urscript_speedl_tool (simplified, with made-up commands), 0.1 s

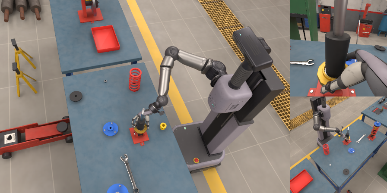R 93 1237 594, -11 72 -69, -99 -7 9, 72, tips 13 -2 105, 20 79 107, 5 85 105, -9 34 55. Base. Camera 1349, 8 83 55, 100 -9 0

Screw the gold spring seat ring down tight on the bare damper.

speedl(in_tool([0.000, 0.000, 0.000, 0.00, 0.00, 0.00]), a=5)
rq_move(86)
set_thumb([-0.001, 0.047, -0.016])
set_index([-0.005, -0.019, -0.001])
set_middle([-0.001, -0.040, -0.015])
set_ring([0.000, -0.002, -0.021])
set_base([0.000, 0.000, 0.00])
